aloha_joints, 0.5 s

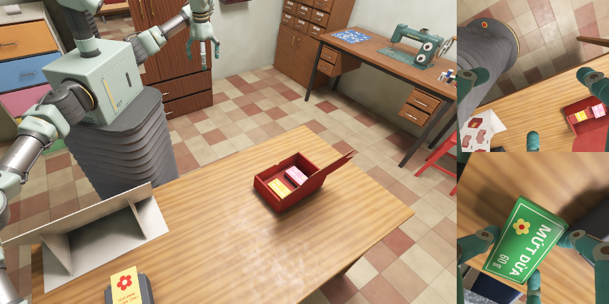R joints 98 80 -126 53 -94 81 72, 344 -735 94, 1 0 -100, 60 80 0, 66, tips 0 -50 147, 31 20 146, -31 19 146. L joints 117 49 -76 117 -114 143 70, 360 228 427, 0 0 -100, 64 77 0, 112, tips 0 65 147, 55 -32 146, -56 -32 147. Torso joints 383. Base. Camera 706 -700 876, -17 68 -71, 97 25 1
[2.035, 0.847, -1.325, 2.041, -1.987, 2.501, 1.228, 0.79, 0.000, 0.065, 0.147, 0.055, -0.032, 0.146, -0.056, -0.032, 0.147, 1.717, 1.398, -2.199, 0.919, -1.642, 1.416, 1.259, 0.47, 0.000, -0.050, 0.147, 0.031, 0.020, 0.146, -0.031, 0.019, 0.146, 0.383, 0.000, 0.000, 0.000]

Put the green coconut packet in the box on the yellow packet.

[2.035, 0.847, -1.325, 2.040, -1.987, 2.501, 1.228, 0.79, 0.000, 0.064, 0.147, 0.055, -0.033, 0.147, -0.055, -0.033, 0.147, 1.797, 1.415, -2.194, 0.938, -1.732, 1.505, 1.244, 0.29, 0.000, -0.034, 0.145, 0.023, 0.011, 0.144, -0.023, 0.011, 0.144, 0.383, 0.000, 0.000, 0.000]
